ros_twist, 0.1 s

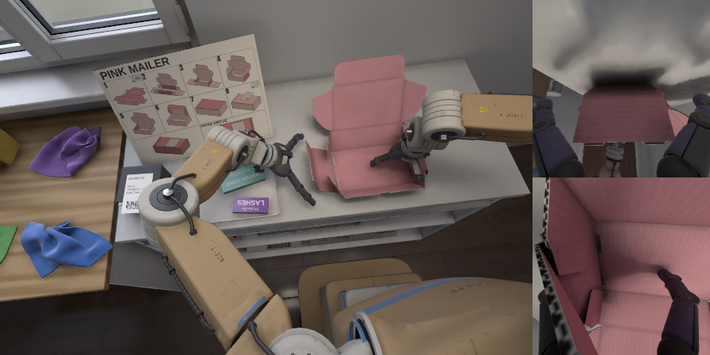R 451 -61 784, 21 -9 -97, 0 100 -9, 110, tips 0 -64 146, 0 63 147. L 449 189 806, -1 -72 -70, 100 0 -1, 126, tips 0 102 126, 0 -102 129. Base. Camera 107 282 1559, 40 4 -91, -9 -99 -8

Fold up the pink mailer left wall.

right_twist: {linear: {x: 0.000, y: 0.000, z: 0.000}, angular: {x: 0.00, y: 0.00, z: 0.00}}
right_gripper: {position: 0.095}
right_thumb: {thumb_x: 0.000, thumb_y: 0.000, thumb_z: 0.000}
right_index: {index_x: 0.000, index_y: 0.000, index_z: 0.000}
left_twist: {linear: {x: -0.001, y: -0.115, z: -0.070}, angular: {x: 0.00, y: 0.00, z: 0.00}}
left_gripper: {position: 0.126}
left_thumb: {thumb_x: 0.000, thumb_y: 0.000, thumb_z: 0.000}
left_index: {index_x: 0.000, index_y: 0.000, index_z: 0.000}
cmd_vel: {linear: {x: 0.000, y: 0.000}, angular: {z: 0.00}}
